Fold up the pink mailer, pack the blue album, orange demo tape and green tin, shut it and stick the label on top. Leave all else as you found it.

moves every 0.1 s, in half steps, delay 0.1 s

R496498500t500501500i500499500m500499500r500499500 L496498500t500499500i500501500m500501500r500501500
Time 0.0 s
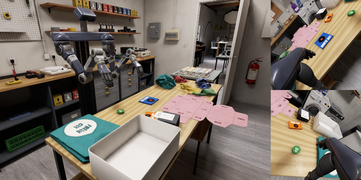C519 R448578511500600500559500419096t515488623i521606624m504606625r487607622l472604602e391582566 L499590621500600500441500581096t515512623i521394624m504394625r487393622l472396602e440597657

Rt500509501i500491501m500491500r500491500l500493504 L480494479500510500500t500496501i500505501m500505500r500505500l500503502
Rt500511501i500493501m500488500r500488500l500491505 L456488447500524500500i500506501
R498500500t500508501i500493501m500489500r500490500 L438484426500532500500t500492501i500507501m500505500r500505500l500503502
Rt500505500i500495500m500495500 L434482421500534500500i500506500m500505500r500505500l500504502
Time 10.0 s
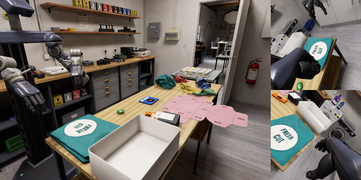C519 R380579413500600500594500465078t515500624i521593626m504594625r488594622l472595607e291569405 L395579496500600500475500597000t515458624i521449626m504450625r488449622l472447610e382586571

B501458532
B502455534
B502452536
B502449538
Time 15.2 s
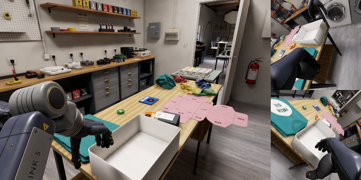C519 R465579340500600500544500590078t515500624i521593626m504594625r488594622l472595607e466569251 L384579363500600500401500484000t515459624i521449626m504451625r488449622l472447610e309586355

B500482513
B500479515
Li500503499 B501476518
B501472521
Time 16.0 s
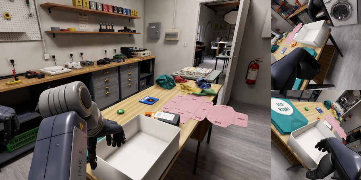C519 R476579340500600500533500594078t515500624i521593626m504594625r488594622l472595607e485569251 L392579354500600500404500473000t515459624i522449626m504451625r488449622l472447610e317586339

B501455533
B501452535
B502450537
B502447538
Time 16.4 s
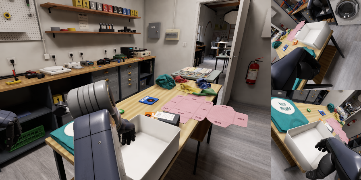C519 R484579341500600500523500597078t515500624i521593626m504594625r488594622l472595607e503569254 L400579346500600500407500463000t515459624i522449626m504451625r488449622l472447610e327586324

B502445540
B502442543
B503440544
B503438545
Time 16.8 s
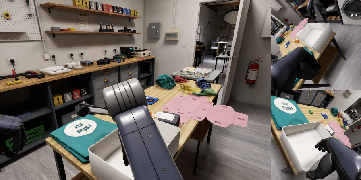C519 R495579344500600500511500599078t515500624i521593626m504594625r488594622l472595607e524569260 L410579338500600500413500451000t515459624i522449626m504451625r488449622l472447610e341586307

Li499503499 B503436547
B503434549
B503433549
B503432550
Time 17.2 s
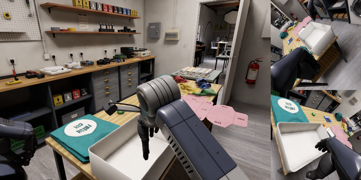C519 R507579349500600500496500600078t515500624i521593626m504594625r488594622l472595607e547569270 L424579331500600500421500439000t515459624i521449626m504451625r488449622l472447610e359586291

Li500503499 B503430551
B503429552
B504429552
B504429553
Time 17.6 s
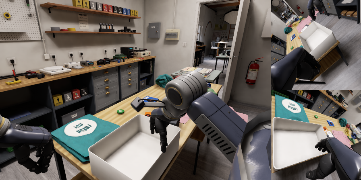C519 R518579357500600500480500598078t515500624i521593626m504594625r488594622l472595607e571569285 L440579326500600500431500427000t515459624i521449626m504451625r488449622l472447610e382586275

B503428553
B503428553
B504428553
B504428553
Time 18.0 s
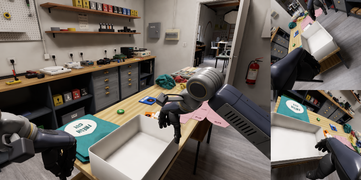C519 R529579366500600500464500593078t515500624i521593626m504594625r488594622l472595607e592569303 L456579323500600500444500417000t515459624i521449626m504451625r488449622l472447610e407586264

B503428552
B503429552
B503430551
B503432550
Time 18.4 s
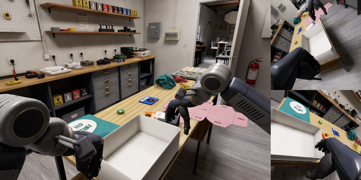C519 R538579377500600500450500587078t515500624i521593626m504594625r488594622l472595607e610569325 L473579322500600500458500409000t515459624i521449626m504451625r488449622l472447610e434586256

B503433549
B503434549
B503435548
B503437546
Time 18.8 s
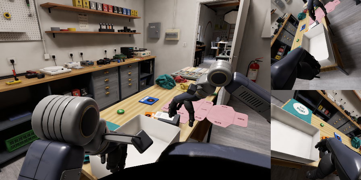C519 R545579388500600500437500578078t515500624i521593626m504594625r488594622l472595607e624569348 L489579325500600500472500404000t515459624i521449626m504451625r488449622l472447610e461586253

B503440544
B502442543
B502444541
B502446539
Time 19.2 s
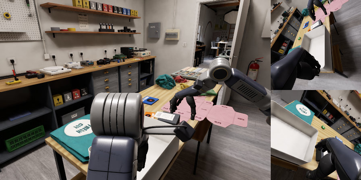C519 R549579400500600500427500569078t515500624i521593626m504594625r488594622l472595607e633569371 L502579329500600500486500401000t515459624i521449626m504451625r488449622l472447610e484586254

B502449537
B502452536
B501455533
B501458531
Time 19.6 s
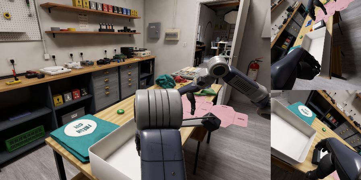C519 R552579409500600500420500560078t515500624i521593626m504594625r488594622l472595607e638569391 L513579334500600500497500400000t515459624i521449626m504451625r488449622l472447610e504586258

B501461529
B501464527
B501467524
B500471521
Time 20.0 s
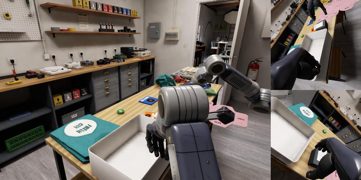C519 R553579416500600500415500553078t515500624i521593626m504594625r488594622l472595607e641569406 L521579338500600500506500400000t515459624i521449626m504451625r488449622l472447610e519586262

B500475518
B500479516
B501482513
B500485511
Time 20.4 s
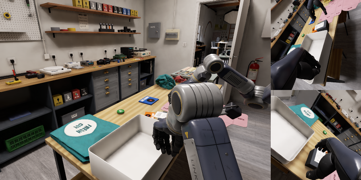C519 R553579421500600500412500548078t515500624i521593626m504594625r488594622l472595607e642569417 L526579341500600500511500401000t515459624i521449626m504451625r488449622l472447610e529586265

B500489508
B500493505
hold
B500497500
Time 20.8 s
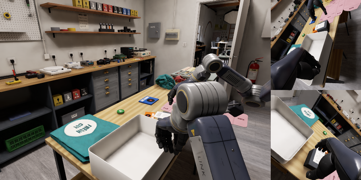C519 R553579423500600500411500546078t515500624i521593626m504594625r488594622l472595607e642569421 L528579342500600500513500401000t515459624i521449626m504451625r488449622l472447610e533586267

B499493500
B498487500
B498480500
B497473500
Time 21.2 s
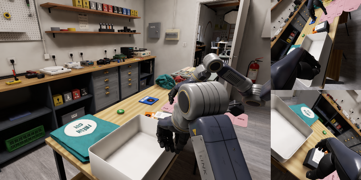C519 R555579425500600500411500546078t515500624i521593626m504594625r488594622l472595607e644569423 L530579344501600500513500401000t515459624i521449626m504451625r488449622l472447610e535586269

B497468500
B496463500
B496458500
B495453499
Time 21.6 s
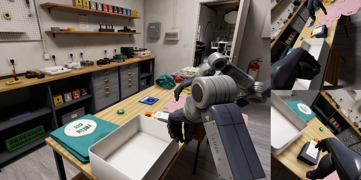C519 R566579437500600500411500546078t515500624i521593626m504594625r488594622l472595607e654569433 L540579356500600500513500401000t515459624i521449626m504451625r488449622l472447610e545586279

B494449499
B494445500
B494441500
B493438499
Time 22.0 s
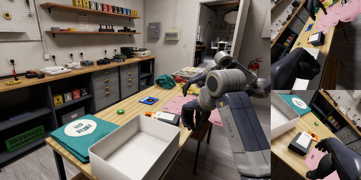C519 R582579453500600500411500547078t515500624i521593626m504594625r488594622l472595607e669569450 L557579373500600500513500401000t515459624i521449626m504451625r488449622l472447610e560586295

B493436499
B493434500
B493432500
B492430500
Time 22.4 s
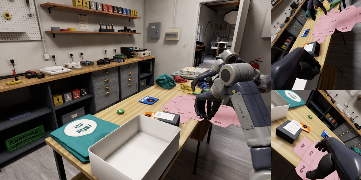C519 R602579475500600500412500547078t515500624i521593626m504594625r488594622l472595607e689569470 L577579394500600500513500401000t515459624i521449626m504451625r488449622l472447610e580586316

B492430499
B492431499
B493432500
B493432500
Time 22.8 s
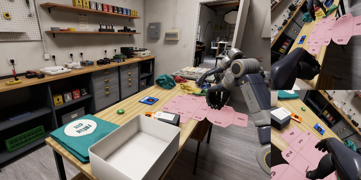C519 R625579497500600500412500547078t515500624i521593626m504594625r488594622l472595607e711569492 L599579417500600500513500401000t515459624i521449626m504451625r488449622l472447610e601586338

B493434499
B493437499
B494440500
B494443500
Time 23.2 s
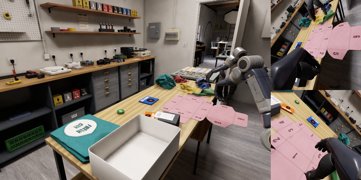C519 R645579519500600500412500547078t515500624i521593626m504594625r488594622l472595607e731569514 L618579438500600500513500401000t515459624i521449626m504451625r488449622l472447610e621586360

B494446500
B494450500
B495455500
B496461499
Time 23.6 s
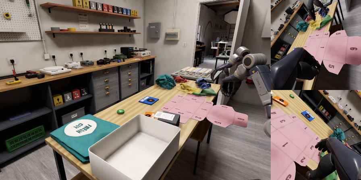C519 R661579535500600500412500547078t515500624i521593626m504594625r488594622l472595607e748569531 L635579455500600500513500401000t515459624i521449626m504451625r488449622l472447610e638586377

B496466499
B497471500
B498477500
B498483500
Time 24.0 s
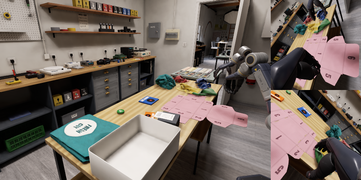C519 R671579546500600500412500547078t515500624i521593626m504594625r488594622l472595607e759569542 L645579465500600500512500401000t515459624i521449626m504451625r488449622l472447610e649586389

B498489500
B499495500
hold
hold
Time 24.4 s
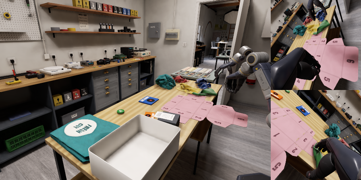C519 R674579549500600500412500547078t515500624i521593626m504594625r488594622l472595607e763569546 L648579468500600500512500401000t515459624i521449626m504451625r488449622l472447610e653586392

hold
hold
hold
B502500500
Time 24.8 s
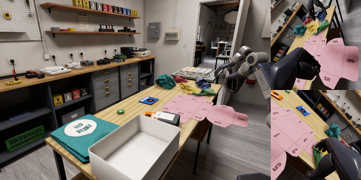C519 R674579548500600500412500547078t515500624i521593626m504594625r488594622l472595607e763569546 L647579468500600500512500401000t515459624i521449626m504451625r488449622l472447610e653586392

B511501501
B524503502
B536504502
B543505502
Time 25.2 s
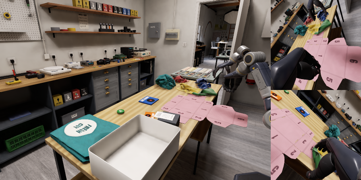C519 R669578551499600500412499547078t515500624i521593626m504594625r488594622l472595607e758569549 L643578470500600500513500401000t515459624i521449626m504451625r488449622l472447610e648586395

B546505503
B543505503
B534504502
B522502501
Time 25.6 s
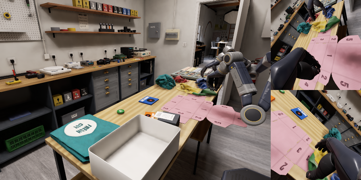C519 R649580562501600500411501546078t515500624i521593626m504594625r488594622l472595607e740569559 L623579481501600500513500401000t515459624i521449626m504451625r488449622l472447610e632586404

hold
hold
hold
hold
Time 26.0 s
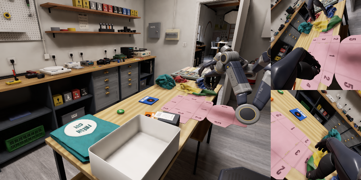C519 R647579563500600500411500546078t515500624i521593626m504594625r488594622l472595607e736569562 L622579482500600500514500401000t515459624i521449626m504451625r488449622l472447610e628586407

hold
hold
hold
hold
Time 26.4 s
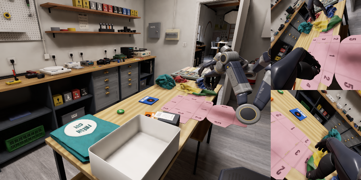C519 R646579563500600500411500546078t515500624i521593626m504594625r488594622l472595607e736569562 L621579482501600500514500401000t515459624i521449626m504451625r488449622l472447610e628586407

Li500502499
hold
Lt500498499
R500510500e498510500 L500510500e498510500
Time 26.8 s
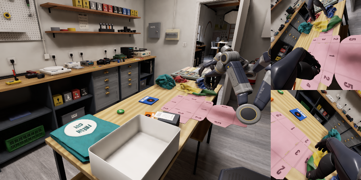C519 R647579563500600500411500546078t515500624i521593626m504594625r488594622l472595607e736569562 L622579482500600500514500401000t515458624i522449626m504450625r488449622l472447610e628586407

R500526498e498526500 L500526498e498526500
R502540498e500540500 L502540498e502540500
R502544498e500544498 L502544498t501497499e504544500
R502540498e500542500 L502540498i500503499e500542500
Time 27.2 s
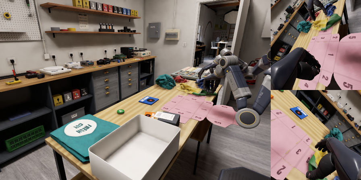C519 R647586563500600500411500546078t515500624i521593626m504594625r488594622l472595607e736574562 L622586482501600500514500401000t514459623i522449625m504451625r488449622l472447610e628591407

R502528498e496532504 L502530498e492532503
R502512498
hold
Lt501497500i499503499
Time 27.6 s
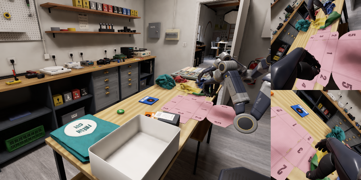C519 R647591563500600500411500546078t515500624i521593626m504594625r488594622l472595607e736581562 L621591482500600500514500401000t515459623i522449625m504451625r488449622l472447610e627598407

hold
hold
hold
Rt500499500i499502500m500494499r500498500
Rt500495500i497506500m500474491r500483498l501492503
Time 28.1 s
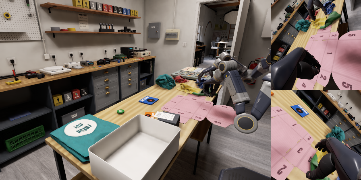C519 R647591563500600500411500546078t515500624i521593626m504593625r488594622l472595607e736581562 L622591482500600500514500401000t515458624i521449626m504450625r488449622l472447610e628598407

Rt500491500i495510499m501459474r501455480l504466501
Rt500489499i495509498m502460460r502452459l508446481
Rm502476460r502467450l506454455
Ri499502499m501491475r502488468l503479453
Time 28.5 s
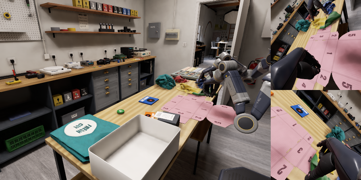C519 R647591563500600500411500546071t515490624i516604624m505548592r489545592l477548600e736581562 L622591482500600500514500401000t515458624i521449626m504450625r488449622l472447610e628598407

Rr501498488l500498472
Rm500500497r500500498l500501493
Rr500501496l500501497
Rm500500499r500500498l500500499e494508494
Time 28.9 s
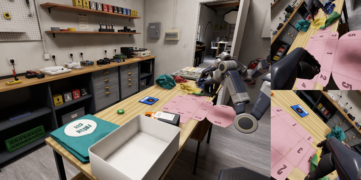C519 R647591563500600500411500546070t515488623i515603625m506544575r490540570l479538562e736581562 L622591482500600500514500401000t515458624i521449626m504450625r488449622l472447610e628598407

Rr500500498e480528479
R500498498r500500498l500500499e467544462
Re463548455 Li500503499
Re462544453
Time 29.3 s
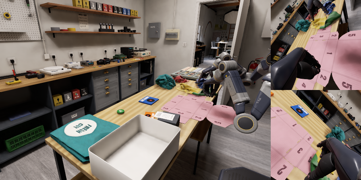C519 R647591563500600500411500546070t515488623i515603625m506544574r490540567l479539560e732587557 L622591482500600500514500401000t515458624i521449626m504450625r488449622l472447610e627598407

Re463538455
Re463532457 Lt500498499
Re463528457 Li499503499
Re465524456
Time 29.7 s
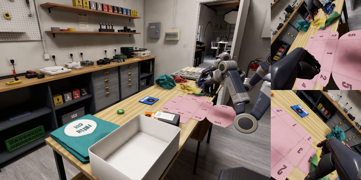C519 R647591563500600500411500546070t515488623i515603625m506544574r490540566l478539559e724595548 L622591482500600500514500401000t515458624i522449626m504450625r488449622l472447610e628598407

Re465520458
Re467516460 Lt501497499
Re467514462
Re467510462
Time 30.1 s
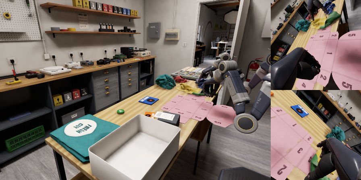C519 R647591563500600500411500546070t515488623i515603625m506544574r490540566l478539559e716600538 L621591482500600500514500401000t514459624i521449626m504450625r488449622l472447610e628598407

R504500496500498500500t500508502i499497501e471510462 L498500502502502500500
R516506477500490506500t500516501i499488501e501520458 L483506513508510499500
R533514453501482512500t500515499 L464510527516520497500
R542518441501476514500t500511496i500490497 L454512533520526497500
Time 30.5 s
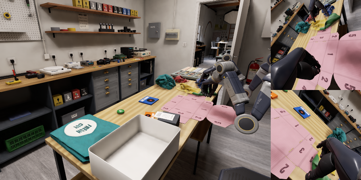C519 R649592559497600500409497541055t515499625i515594626m506544574r490540566l478539559e712603530 L619592484501600504508504400000t515459624i521449626m504450625r488449622l472447610e628599407

R544518439501476514500t500509490i500492489 L452514534522528496500
R542518439501476514500t501511484i501489482 L452514534522526496500
R540520441501476514500t501510486i501490485 L450514536520526497500
R540520441501474514500t500504492i501497493 L452514536520526497500
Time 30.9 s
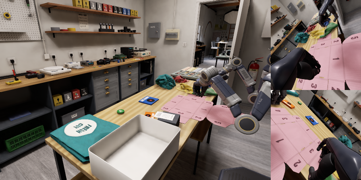C519 R657596546486599500404487524033t516513612i515580612m506544574r490540566l478539559e724610515 L608595493507598519488519403000t515459624i521449626m504450625r488449622l472447610e628599407

R542520441499474512500t499501499i500499500 L452514536522526496500
R542520441499476512500t500501499i500499499 L452514536522526496500
R542518441501476514500 L454518535520526499500
R542518441501476514500i500499499 L453528540520524499500
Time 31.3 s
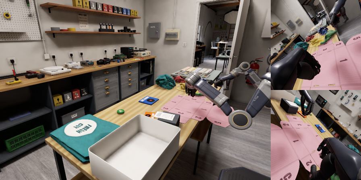C519 R665601533477597497403477505028t516517607i516577608m506544574r490540566l478539559e736611497 L598598502516594531470534411000t515459624i521449626m504450625r488449622l472447610e622595411

R542520441499476514500 L451540544518522497500
R540520441499474514500 L449554548514518497500
R540520443501474514500 L451564550512514499500
R538524447501478512500e549458436 L459566543510512499500
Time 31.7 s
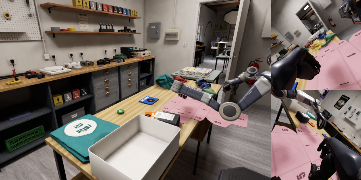C519 R673605519467594492407466487027t516517606i516577608m506544574r490540566l478539559e745605475 L587608513524589539458546422000t515459624i521449626m504450625r488449622l472447610e615589420

R535526453501480510500e559458456 L464564535508510499500
R531534458501480510500e560458470 L478556524506506502500
R527544464501484508500e548460472 L491546511
R520560474500490506500 L498542502500500502500
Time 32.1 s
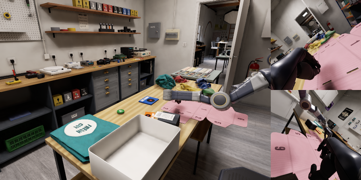C519 R680612509461591488413459473027t516517606i516577608m506544574r490540566l478539559e757595463 L581621520528586542453551428000t515459624i521449626m504450625r488449622l472447610e610581434

R509572487 L500540498
R504558496500498500500 L500530498
R502526498
hold
